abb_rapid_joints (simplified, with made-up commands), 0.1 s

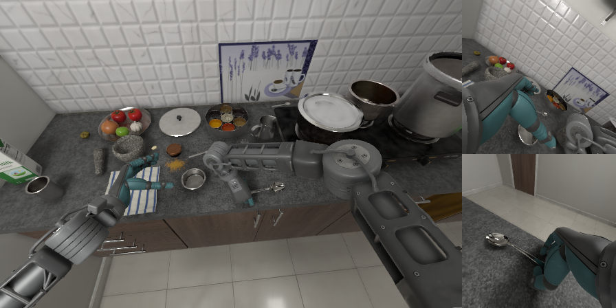R joints 84 19 -111 70 -79 100 59, 509 -188 4, 17 -40 -90, -98 -2 -18, 16, tips 17 25 106, 17 70 108, 6 44 74, -10 40 66. L joints 47 57 -58 122 26 -33 121, 559 74 219, 25 -89 -38, -96 -27 0, 96, tips 16 13 123, 21 -105 125, 4 -106 125, -13 -107 122. Torso joints 410. Base. Camera 231 -23 657, 58 -19 -79, -32 -95 0
T_ROB_R: MoveAbsJ [84.0,19.3,-110.7,70.2,-79.2,100.0,59.0], v10, fine, tool0;
T_ROB_R: g_MoveTo 16.4;
T_ROB_R: Set_thumb [16.8,25.3,106.5];
T_ROB_R: Set_index [16.8,69.7,108.0];
T_ROB_R: Set_middle [6.0,43.7,73.7];
T_ROB_R: Set_ring [-9.9,40.3,65.6];
T_ROB_L: MoveAbsJ [47.3,56.7,-58.2,122.3,26.1,-33.4,120.7], v10, fine, tool0;
T_ROB_L: g_MoveTo 96.0;
T_ROB_L: Set_thumb [15.6,12.5,122.9];
T_ROB_L: Set_index [21.0,-104.6,124.6];
T_ROB_L: Set_middle [3.7,-106.4,125.4];
T_ROB_L: Set_ring [-12.9,-107.2,121.9];
Set_torso [410.0];
Set_base [0.0,0.0,0.0];

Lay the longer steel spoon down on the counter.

T_ROB_R: MoveAbsJ [85.4,20.1,-110.1,71.8,-78.6,101.2,59.7], v100, fine, tool0;
T_ROB_R: g_MoveTo 15.7;
T_ROB_R: Set_thumb [16.8,25.5,106.4];
T_ROB_R: Set_index [16.9,68.6,108.0];
T_ROB_R: Set_middle [5.9,43.8,73.7];
T_ROB_R: Set_ring [-9.9,40.2,65.6];
T_ROB_L: Set_thumb [15.6,12.9,122.7];
T_ROB_L: Set_index [20.9,-105.8,124.3];
T_ROB_L: Set_middle [3.8,-106.6,125.4];
Set_base [0.0,-0.1,0.0];
